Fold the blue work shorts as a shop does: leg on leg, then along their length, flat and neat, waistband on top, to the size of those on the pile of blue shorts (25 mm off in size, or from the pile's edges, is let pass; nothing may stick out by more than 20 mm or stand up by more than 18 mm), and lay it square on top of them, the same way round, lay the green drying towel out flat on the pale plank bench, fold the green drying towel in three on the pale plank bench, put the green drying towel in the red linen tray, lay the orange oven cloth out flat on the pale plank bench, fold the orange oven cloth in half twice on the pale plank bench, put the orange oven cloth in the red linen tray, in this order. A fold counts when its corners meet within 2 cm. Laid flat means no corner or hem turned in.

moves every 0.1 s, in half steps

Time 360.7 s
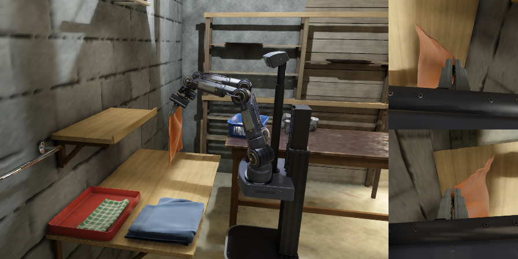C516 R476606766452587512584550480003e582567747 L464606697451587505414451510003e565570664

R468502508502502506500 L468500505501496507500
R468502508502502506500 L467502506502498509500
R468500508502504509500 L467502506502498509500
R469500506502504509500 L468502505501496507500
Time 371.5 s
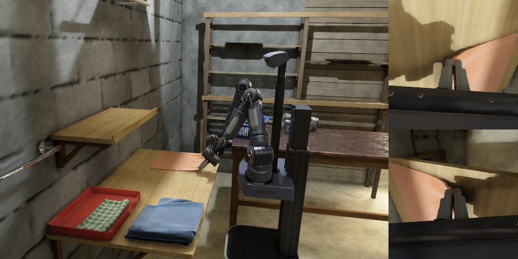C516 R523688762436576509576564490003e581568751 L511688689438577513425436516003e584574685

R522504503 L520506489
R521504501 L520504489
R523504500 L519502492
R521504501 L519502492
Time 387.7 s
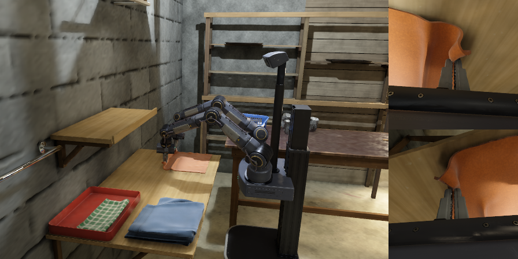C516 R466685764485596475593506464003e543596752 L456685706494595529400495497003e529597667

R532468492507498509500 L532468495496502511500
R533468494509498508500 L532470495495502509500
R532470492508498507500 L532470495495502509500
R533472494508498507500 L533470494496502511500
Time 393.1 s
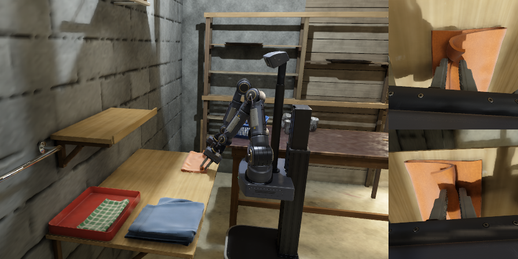C516 R522690754445583509582556486019e581567747 L516690697445583510418444514018e589574686

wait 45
R500498500500500500516 L502498499500500500516
R496494501 L496494498
R488490502500500500531 L490490500500500500532
R486488501 L486488501
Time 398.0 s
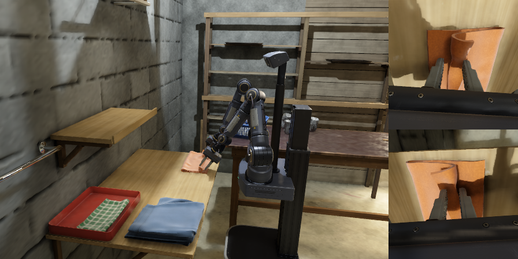C516 R521689755445583509582556486019e581567747 L515689697445583510418444514030e588574686

R486488501500500500540 L486490501500500500529
R486488501501500502533 L487492500
R486488501 L489494499
R487488500 L486492501
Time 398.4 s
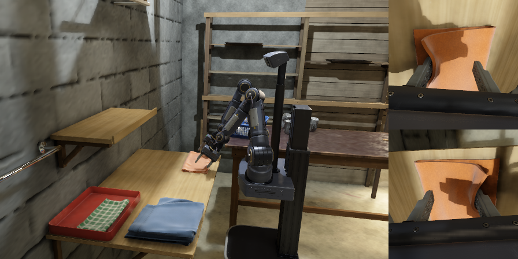C516 R517687755445583510582556486065e582567745 L512687697445583510418444514066e587573684

R487490500 L486490501
R493492501 L491492502
R498496501500500500500
hold
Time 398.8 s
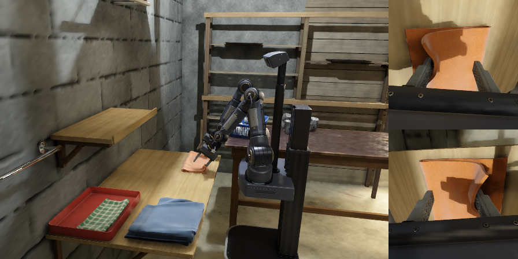C516 R515685755445583510582556486066e583567745 L509686698445583510418444514066e586573683

R502498499
hold
hold
R506500498499500496500 L506500498499500496500
R510500497498500491500 L510500497497500490500
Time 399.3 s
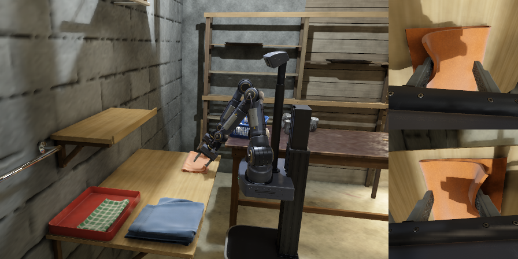C516 R515685755445583509582556486066e583567745 L509686698445583510418444514066e586573683

R515500496498500484500 L515500496498500484500
R520502497497500480500 L518502496497500480500
R522504495497500477500 L519504495497500477500
R522504495496500475500 L518504496496500475500e473494476
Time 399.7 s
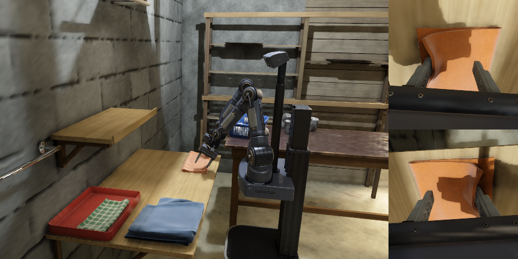C516 R518686755455589508588545485066e584566742 L512686697456589508412455515066e581570676

R519504495496500475500e491502482 L518504496497500477500e474496480
R518506496497500477500e486504483 L516504498495500478500e471498482
R518506496497500477500e483506485 L515506496496500475500e468500482
R518506496495500478500e484508490 L515506496496500475500e468502485
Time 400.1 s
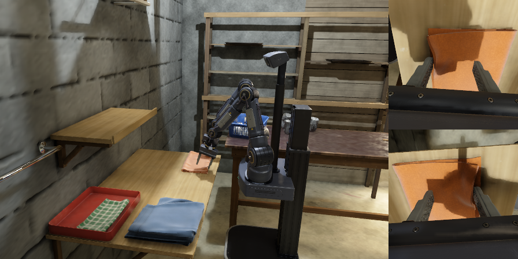C516 R522687754471596505594529484066e582567739 L515687697471596505406470516066e576570673

R518506496494500477500 L518506496497500477500
R518506496497500477500 L518506496495500478500
R519504495497500477500 L518506496497500477500
R519504495497500477500 L518504496497500477500
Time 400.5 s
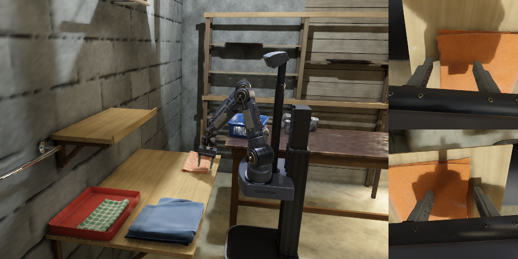C516 R526689753489599502598511483066e578569737 L519689696490599502402489517066e570571671

R516504498495500481500 L518504496498500481500
R512502498497500487500 L514502499497500487500
R509500498499500493500
L504500499500500497500
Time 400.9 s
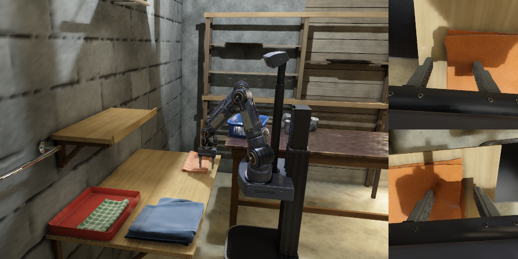C516 R528689753500600500599500483066e575570737 L521690696500600500401500517066e567571670

L502500499
hold
hold
hold
R498488497500504500500 L502488496500496500500
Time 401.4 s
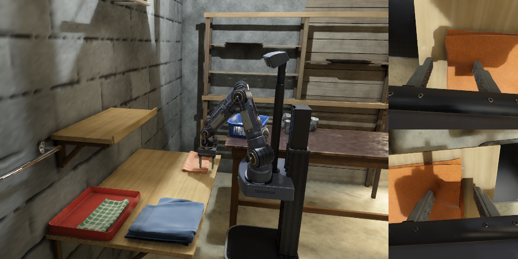C516 R528689753500600500598500483066e575570737 L521690696500600501401500517066e566571670

R495478494500508500500 L501476492502492499500
R492464486500514500500 L502460486503486498500
R491456482501518502500 L501450482505480496500
R486456476501522502500 L499450476505476493500
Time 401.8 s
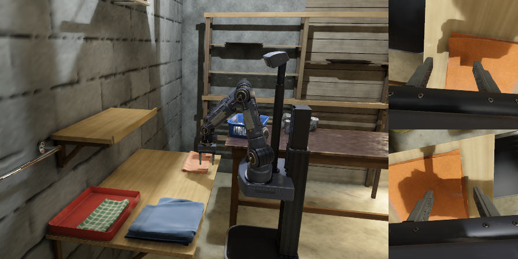C516 R526682750499600501596501472066e579568735 L521681693502600503400502505066e569569665

R486464473501526502496e514498466 L499458470505472493500
R485476468500530500500 L497470464507470492500
R485480466501530502493 L499474460508468494500
R486484463501530502500 L495478455508468494500
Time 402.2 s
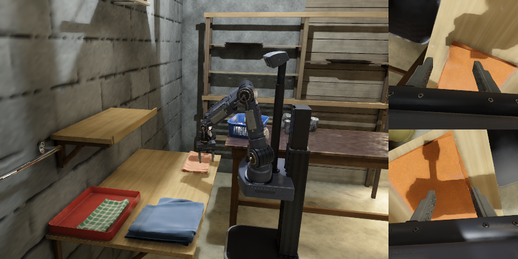C516 R523677744499600502588502453059e582568727 L521675685506599509402507484066e571566656

R486484463501530502497 L497480454508468494500e508494468
R486486460500530500500 L494482451507468492500
R485486458501530502497 L494482451505468493500
R486488457501530502500 L495484448505468493500
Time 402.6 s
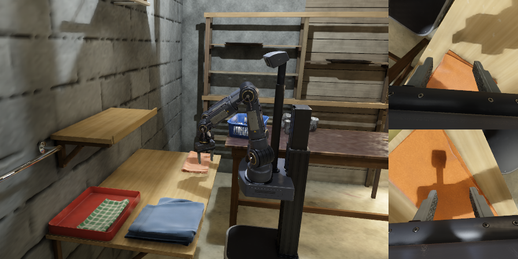C516 R520675737499600502578502437053e582570720 L519672677508599515407512465066e573565649

R486488457501532502500 L495486448508468494500
R488492456500532500500e498520453 L493488447508468494500
R485494456500530500495 L493488449508468494500
R487494454501528502500 L493488452505470493500
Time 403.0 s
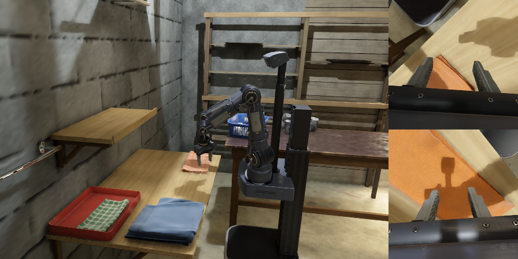C516 R516673726499600504560503420048e582573710 L517669665508597523420520444066e574564641

R487496454501530502500 L492488455505470493500
R485498453501530502500 L494490457507468492500
R485500453500530500500 L495490461508468494495
R485502453500530500500 L494490464508468494500
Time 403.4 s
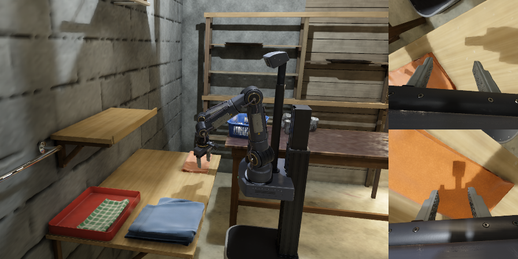C516 R513673716500600505541505409048e582577702 L516667656507595529435527428066e575565636

R485504453501530502497e494528457 L494490464506470495493e501500492
R485508453501530502500e495532455 L494492464505470493500e499500493
R486512450501530502497 L494490467507468492497e500502490
R487516449500530500500 L494492467508468494500e500502487
